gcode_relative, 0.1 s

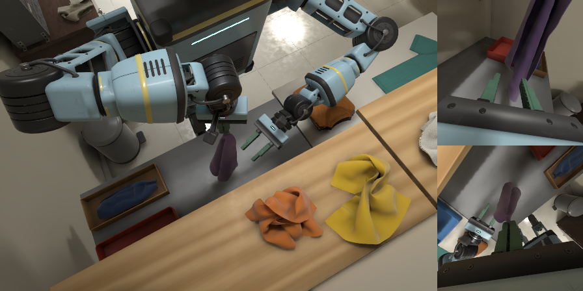R 336 -112 419, -1 0 -100, -51 -86 0, 2. L 366 -42 218, 17 -92 -35, -98 -18 0, 40. Base. Camera 610 -234 1045, -35 13 -93, 47 88 -6

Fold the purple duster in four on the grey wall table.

T1 G91 G1 X0.0 Y0.0 Z0.0 A0.0 B0.0 C0.0 S3.2
T2 G91 G1 X0.3 Y-0.6 Z0.4
